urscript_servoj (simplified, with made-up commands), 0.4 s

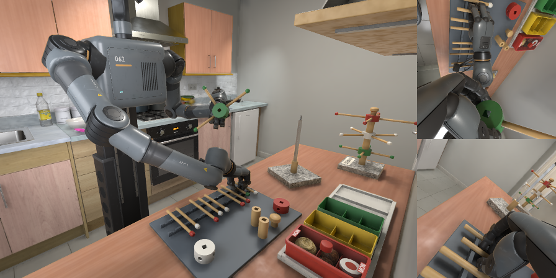R joints 53 12 -86 54 -64 22 115, 471 194 30, 3 19 -98, 15 97 19, 14, tips 17 32 124, 25 62 125, 6 62 125, -13 40 67. L joints -32 23 9 130 -86 60 -62, 405 157 338, 60 -71 38, -13 38 92, 46, tips 17 -14 124, 26 -77 125, 6 -77 124, -14 -43 56. Torso joints 832. Base. Camera 872 -457 474, -62 72 -30, 76 65 0
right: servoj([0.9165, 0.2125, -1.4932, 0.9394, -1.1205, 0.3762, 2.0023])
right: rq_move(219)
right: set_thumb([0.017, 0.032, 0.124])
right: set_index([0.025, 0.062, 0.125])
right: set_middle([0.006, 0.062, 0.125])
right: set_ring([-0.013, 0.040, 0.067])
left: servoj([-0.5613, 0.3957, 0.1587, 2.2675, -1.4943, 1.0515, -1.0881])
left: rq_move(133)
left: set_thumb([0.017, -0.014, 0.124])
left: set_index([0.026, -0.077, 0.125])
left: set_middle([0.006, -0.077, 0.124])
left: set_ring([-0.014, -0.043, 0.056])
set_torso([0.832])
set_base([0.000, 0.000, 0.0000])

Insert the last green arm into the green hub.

right: servoj([0.9181, 0.2133, -1.4935, 0.9412, -1.1207, 0.3763, 2.0041])
right: rq_move(225)
right: set_thumb([0.017, 0.034, 0.124])
right: set_index([0.025, 0.060, 0.125])
right: set_middle([0.006, 0.059, 0.125])
left: rq_move(172)
left: set_thumb([0.022, -0.056, 0.111])
left: set_index([0.025, -0.055, 0.120])
left: set_middle([0.005, -0.055, 0.117])
left: set_ring([-0.013, -0.043, 0.056])
set_base([0.000, 0.000, 0.0001])
